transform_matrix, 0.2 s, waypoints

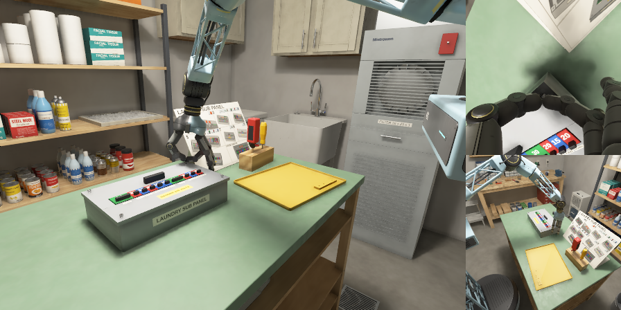R 869 -95 100, 14 8 -99, -86 -48 -16, 0, tips 0 -14 158, 30 101 174, 0 9 160, -30 100 173. Camera 252 626 424, 47 -82 -31, -86 -50 1
matrix: 0.492 -0.860 0.136 0.869 -0.871 -0.485 0.082 -0.095 -0.004 -0.159 -0.987 0.100; gripper: 0.000; thumb: 0.000 -0.014 0.158; index: 0.030 0.101 0.174; middle: 0.000 0.009 0.160; ring: -0.030 0.100 0.173

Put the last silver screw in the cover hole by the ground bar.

matrix: 0.492 -0.861 0.131 0.869 -0.870 -0.486 0.078 -0.095 -0.003 -0.152 -0.988 0.114; thumb: 0.000 -0.011 0.156; middle: 0.000 0.006 0.159; ring: -0.030 0.100 0.174
